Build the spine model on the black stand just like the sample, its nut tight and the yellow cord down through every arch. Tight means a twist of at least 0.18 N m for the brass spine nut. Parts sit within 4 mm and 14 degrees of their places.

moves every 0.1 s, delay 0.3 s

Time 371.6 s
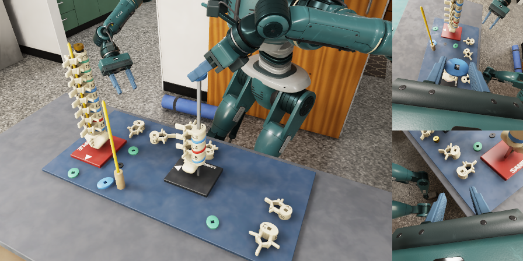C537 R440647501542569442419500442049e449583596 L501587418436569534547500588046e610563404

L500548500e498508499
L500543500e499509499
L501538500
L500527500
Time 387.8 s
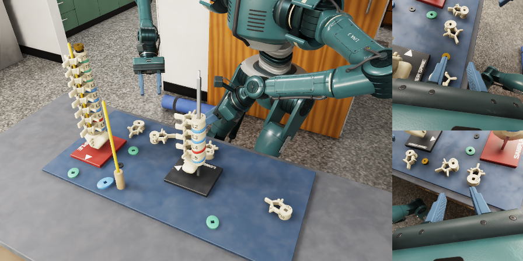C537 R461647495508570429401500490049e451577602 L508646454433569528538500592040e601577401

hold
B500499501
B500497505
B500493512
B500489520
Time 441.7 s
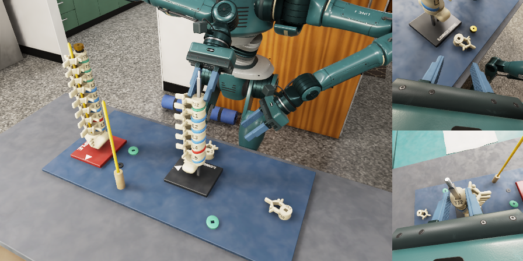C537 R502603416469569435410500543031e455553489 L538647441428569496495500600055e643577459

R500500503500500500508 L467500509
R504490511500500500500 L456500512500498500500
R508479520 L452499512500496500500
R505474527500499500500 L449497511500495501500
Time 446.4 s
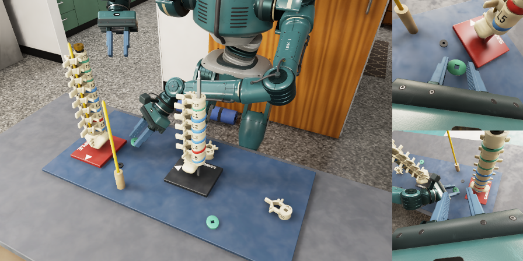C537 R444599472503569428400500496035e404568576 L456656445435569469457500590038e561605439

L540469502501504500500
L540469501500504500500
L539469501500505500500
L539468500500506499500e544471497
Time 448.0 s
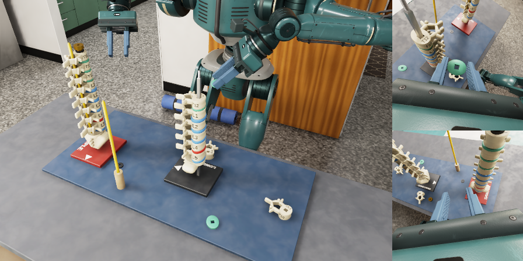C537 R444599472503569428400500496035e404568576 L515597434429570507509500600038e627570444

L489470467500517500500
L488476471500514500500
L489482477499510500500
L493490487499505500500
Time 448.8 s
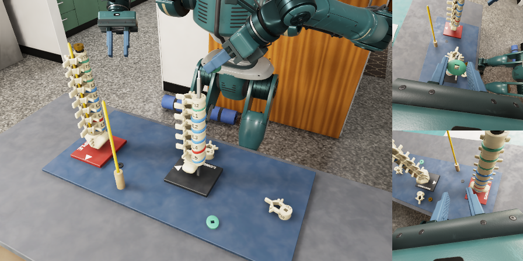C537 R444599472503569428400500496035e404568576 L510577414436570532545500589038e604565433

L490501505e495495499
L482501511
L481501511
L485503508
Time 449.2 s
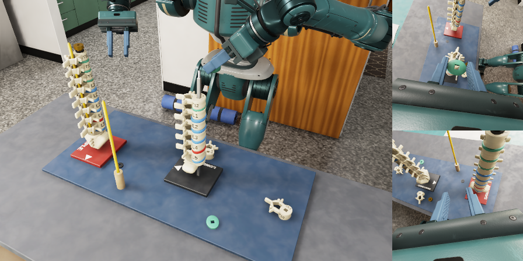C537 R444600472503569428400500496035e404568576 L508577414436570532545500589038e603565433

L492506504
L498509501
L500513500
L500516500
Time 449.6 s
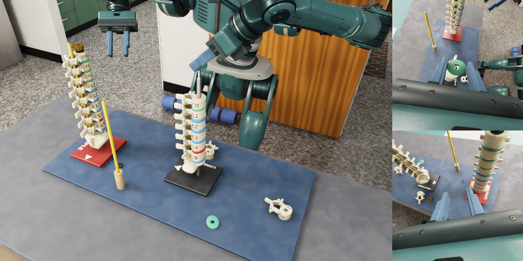C537 R444599472503569428400500496035e404568576 L502578418436570532545500589038e600564432

L500520500
L500524500
L500528500
L499530500
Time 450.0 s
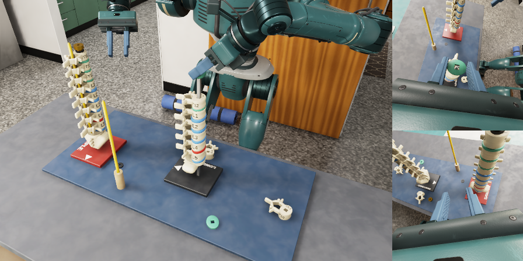C537 R444599472503569428400500496035e404568576 L502585418436570532545500589038e601567432

L500524500
L500515501
L500507500
hold
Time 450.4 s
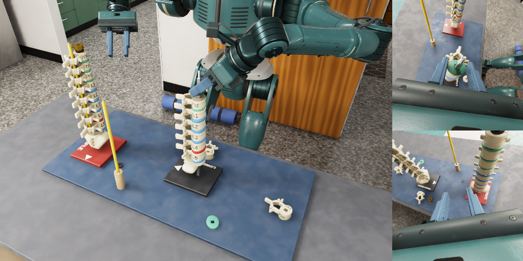C537 R444599472503569428400500496035e404568576 L502597418436570532545500589037e603573432

L499502500
hold
L499501500500500500510
L500501500500500500508
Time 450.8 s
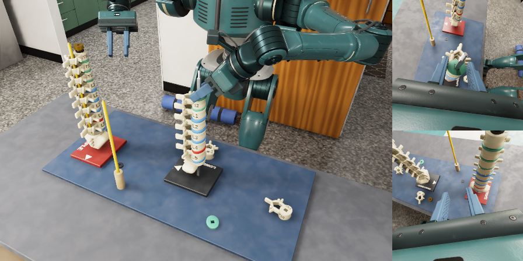C537 R444599472503569428400500496035e404568576 L502598418436570532545500589038e603573432

L500501500
hold
L501498499
L510489495
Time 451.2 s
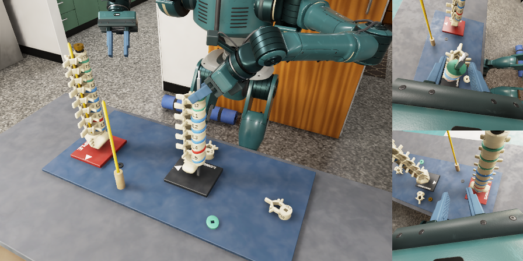C537 R444600472503569428400500496035e404568576 L502598418436569532545500589046e603574432

L520481491500499500500
L526483492500497500500
L528493496500495500495
L523515506500491500500e531502513
L517535516500488500500
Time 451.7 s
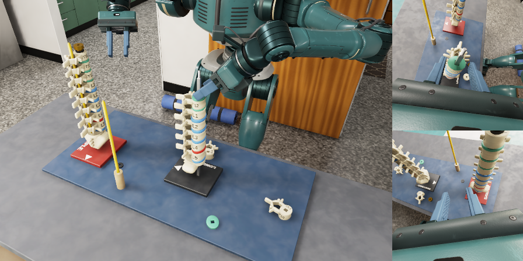C537 R444599472503569428400500496035e404568576 L507593415435569531543500590046e608572434

L513544523500488500500
L510544525500490500500
L505543525500491500500
L501544526501492500500
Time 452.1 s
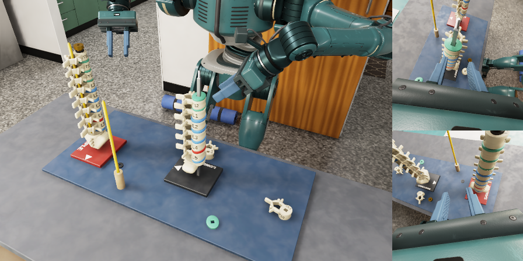C537 R444599472503569428400500496035e404567576 L516600418432570523532501595041e619573439

L496544526501494500500
L493543525500496500500
L489544522500497500500e492511495
L486546519500498500500e485512491
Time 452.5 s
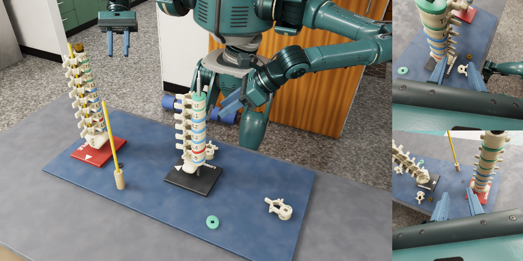C537 R444599472503569428400500496035e404568576 L518622430429569512517500599041e628580445

L485548513
L485548507
L488541502
L492532500
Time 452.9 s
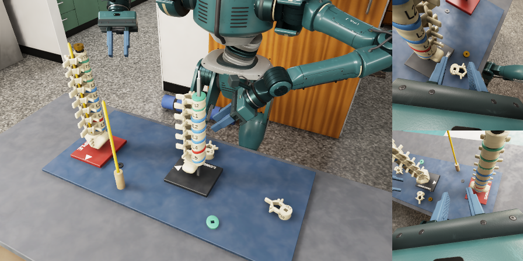C537 R444599472503569428400500496035e404568576 L513641439429569509513500599041e622586442

L496518499
hold
hold
hold
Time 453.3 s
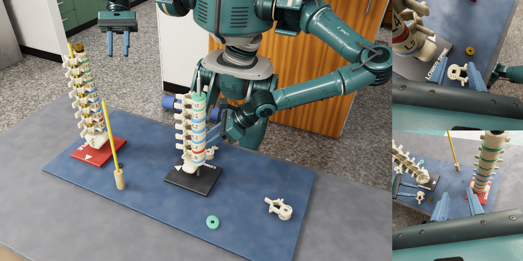C537 R444599472503569428400500496035e404568576 L508658440429570509513500599041e616593440

hold
L503504499500503500500
L505508499500506500500e498497498
L503513499500505500500
L501515500
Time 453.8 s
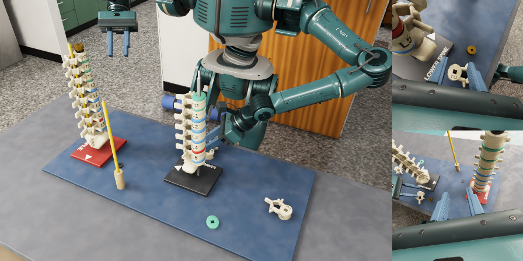C537 R444599472503569428400500496035e404568576 L508658440429570510513500599041e616593440

L501514501
L501510500
L500505500
hold
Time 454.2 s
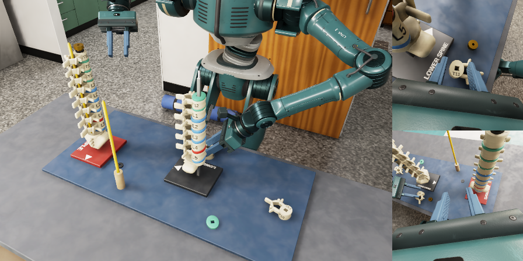C537 R444599472503569428400500496035e404568576 L509664439430570514519500598041e615594439

hold
L500500500500500500481
hold
hold
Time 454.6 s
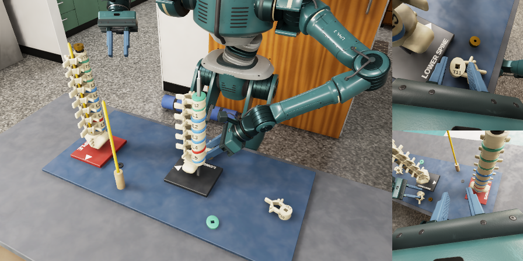C537 R444599472503569428400500496035e404568576 L509666439430570514519500598041e615595440

hold
L500498500
L500486500
L501472500500499500500
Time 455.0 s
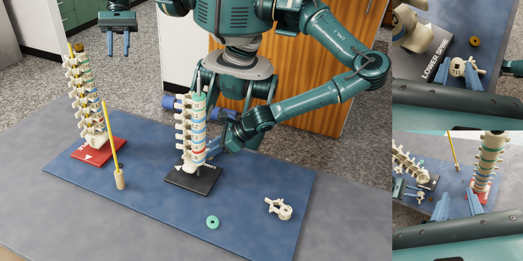C537 R444599472503569428400500496035e404568576 L509666439430570514519500598030e615595440

L505462500500494500500
L508458501500488500500
L508455501500484500500
L506453500500482500500
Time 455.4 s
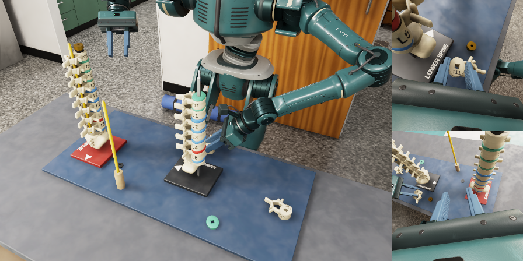C537 R444599472503569428400500496035e404568576 L510658439429570512517500599030e616592440

L503451498501482500500
L500450497501482500500e504485500
L498450496500481500500
L496450494500481500500
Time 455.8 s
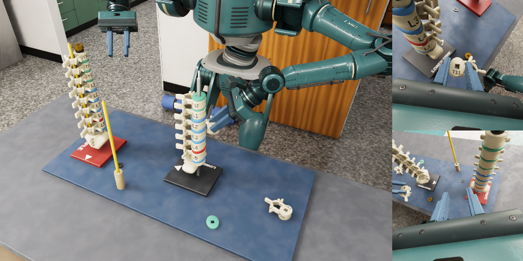C537 R444599472503569428400500496035e404568576 L513635440429570492490500599030e626584444

L495452493500482500500
L494454493500482500500
L492456492500482500500e474480485
L492458492500482500500e471476486
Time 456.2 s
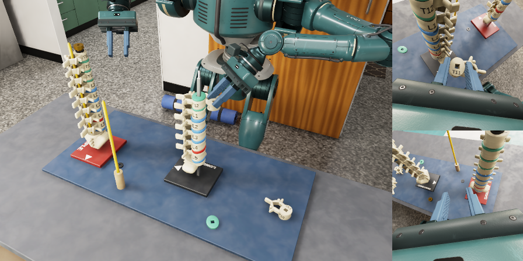C537 R444599472503569428400500496035e404568576 L512613437434570473463501593030e622578441

L492461491500482500500e469474488
L492464491500482500500
L493466490500482500500
L494470491500482500500
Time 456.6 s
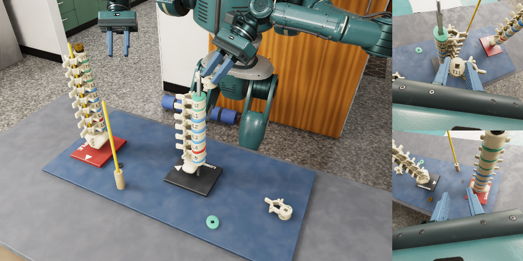C537 R444600472503569428400500496035e404568576 L509595434443570456439500579030e610568435

L494472490500482500500
L494474491500482500500
L495479493499485500500
L497485495499489500500
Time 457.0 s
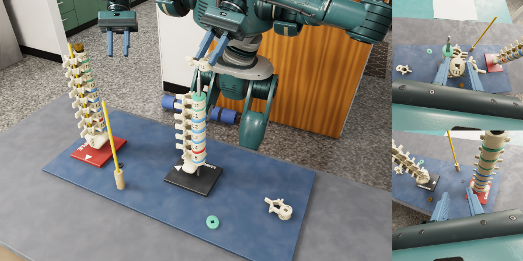C537 R444599472503569428400500496035e404568576 L506581430457570443420500560030e597558432

L499493496500494500500
L500498499500498500500
L500500500
hold
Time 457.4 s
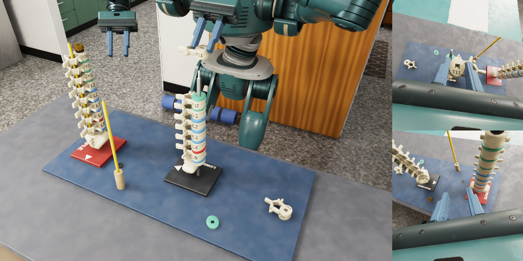C537 R444599472503569428400500496035e404568576 L505574428468570436411500545030e589553433

L500500498
L498501488
L496502477500501500500
L496502472500502500500
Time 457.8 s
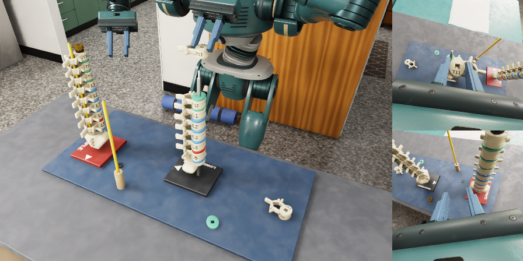C537 R444599472503569428400500496035e404568576 L505574427468569436411500545030e589553433

L497501475
L498504485
L499507495
L499510499
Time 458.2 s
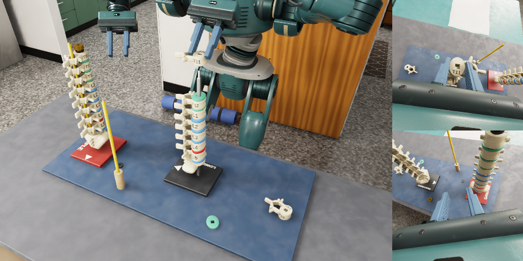C537 R444599472503569428400500496035e404568576 L503575417467570437411500546030e591556432

L500513500500501500500e503503500
L500518500
L500521501
L500527500
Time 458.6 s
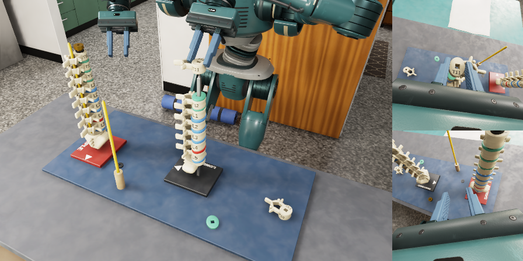C537 R444599472503569428400500496035e404568576 L502578415467570436412500547030e591557432

L500529500
L500523500
L501515500
L501508501
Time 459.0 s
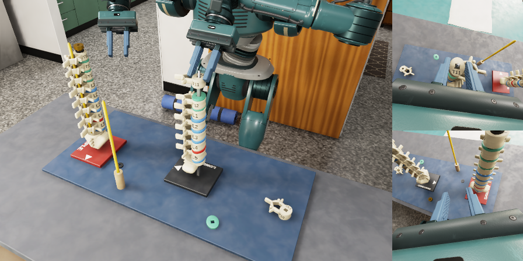C537 R444599472503569428400500496035e404568576 L503588415466570437412500547030e592561431

hold
hold
L500501500500500500510
L500501500500500500508
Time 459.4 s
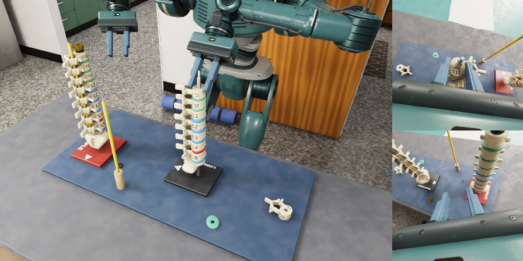C537 R444599472503569428400500496035e404568576 L503594415466569436412500547030e593565431

hold
hold
L500498501
L505489509
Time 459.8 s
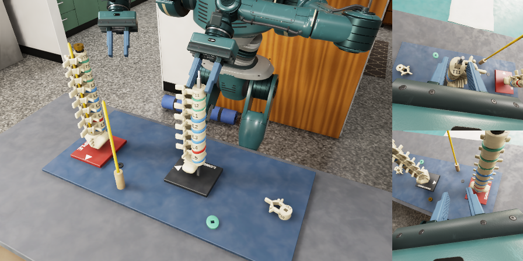C537 R444599472503569428400500496035e404568576 L503594415466569436412500547038e593565431

L511479518
L517477519500501500500
L522482512501502500514
L528497495501505500500e539503509
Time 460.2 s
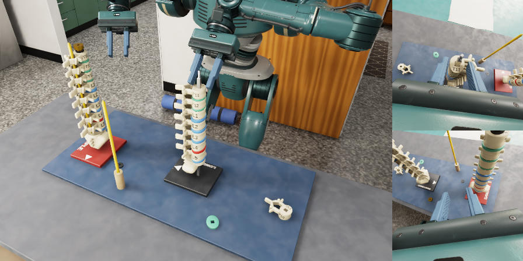C537 R444600472503569428400500496035e404568576 L505590419466569436412500547038e594563431

L531514478500508500500e551515514
L528527469500510500500e551522517
L520533468500512500500
L513537469500513500500
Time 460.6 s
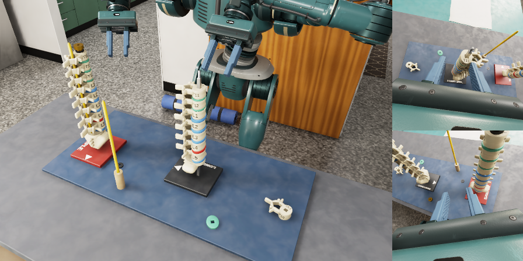C537 R444599472503569428400500496035e404568576 L516588418461569439415500553052e609564435

L507539470500514500500
L502541472500515500500
L498543473500515500500
L494544475500514500500
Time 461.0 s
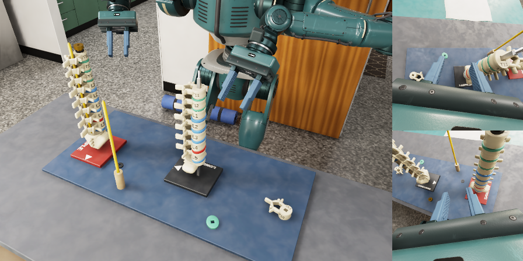C537 R444599472503569428400500496035e404568576 L522601406452570447426500567052e622571440

L491544476500514500500
L489544477500514500500e486511492
L487544478500514500500e481512490
L485543479499514500500e476516489
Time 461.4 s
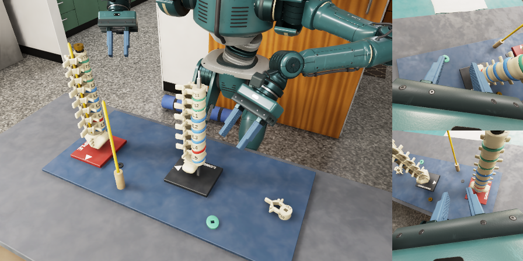C537 R444599472503569428400500496035e404568576 L521622393441570460444500583052e623580441

L484544480500515500500
L483545481500515500500
L483543482500514500500
L485538486500512500500
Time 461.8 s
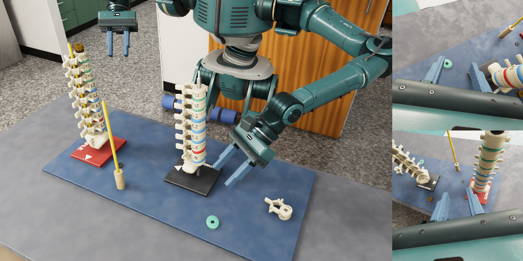C537 R444599472503569428400500496035e404568576 L515642383434570474463500593052e613587437

L487530489500510500500
L492517495500506500500
L497505499
hold
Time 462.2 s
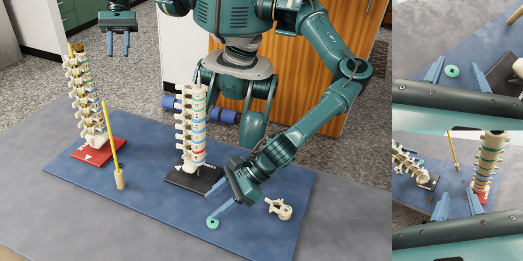C537 R444599472503569428400500496035e404568576 L509658376430570486481500598052e598599435

hold
hold
hold
L503504500500504500500
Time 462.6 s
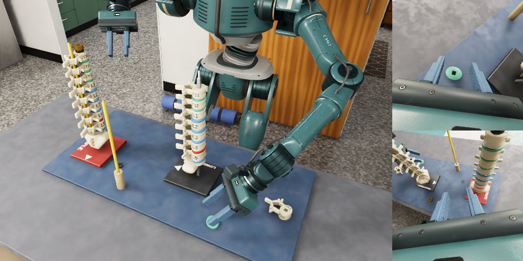C537 R444599472503569428400500496035e404568576 L508659376429570487483500598052e596601435

L506510500500507500500
L505516500500506500500
L502520501
L500517501
L501511500
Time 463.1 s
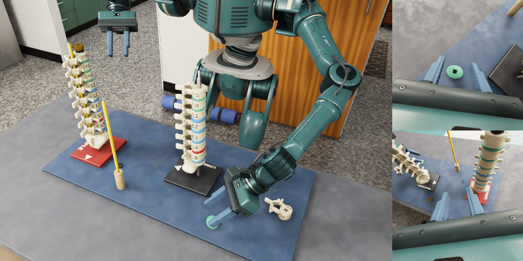C537 R444599472503569428400500496035e404568576 L510662376429570492489500599052e594603436

L500505499
L500502500
hold
hold
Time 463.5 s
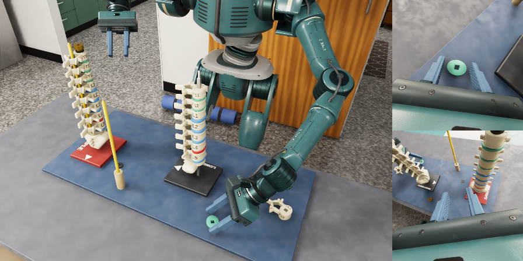C537 R444599472503569428400500496035e404568576 L510668376429570493490500600052e592606437

L501502500500500500478
hold
hold
hold
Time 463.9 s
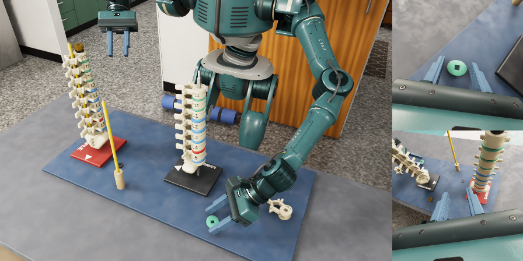C537 R444599472503569428400500496035e404568576 L510668376428569493490500600052e592606437

L500499500
L500487500
L500470501500501500500
L499457508500504500490
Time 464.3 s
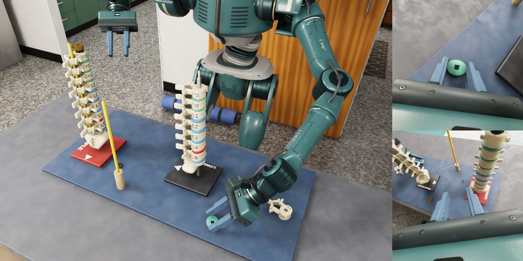C537 R444599472503569428400500496035e404568576 L510668376428569493490500600038e592606437

L499452516500506500500
L499450520500508500500
L500449521501510500500
L500448521501510500500
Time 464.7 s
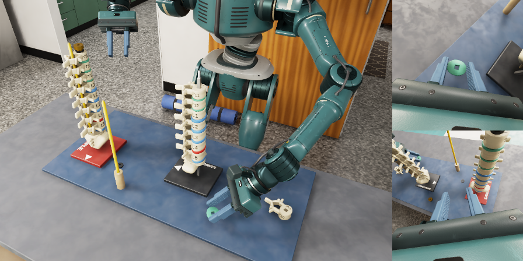C537 R444599472503569428400500496035e404568576 L510657377428569494493500600038e597601435

L501448521501510500500
L501448521500511500500
L501448521500511500500e505477498
L500449522500511500500
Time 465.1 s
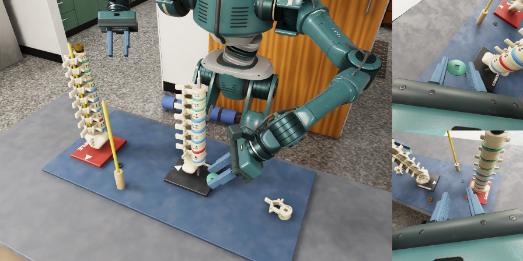C537 R444599472503569428400500496035e404568576 L510635386428570504505500600038e605591434

L501449522501511500500
L500449522501510500500
L499450522500510500500
L499450524500510500500
